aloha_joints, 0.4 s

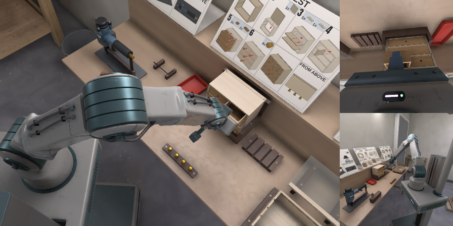R joints 105 39 35 112 -14 8 -24, 247 -541 174, 38 -37 -85, 69 72 0, 0. Torso joints 604. Base. Camera -240 -341 1030, 51 -2 -86, 4 -100 4
[1.825, 0.673, 0.605, 1.959, -0.241, 0.140, -0.418, 0.00, 0.604, 0.000, 0.000, 0.000]

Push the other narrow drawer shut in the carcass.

[1.741, 0.712, 0.564, 1.857, -0.236, 0.184, -0.392, 0.00, 0.604, 0.000, 0.000, 0.000]
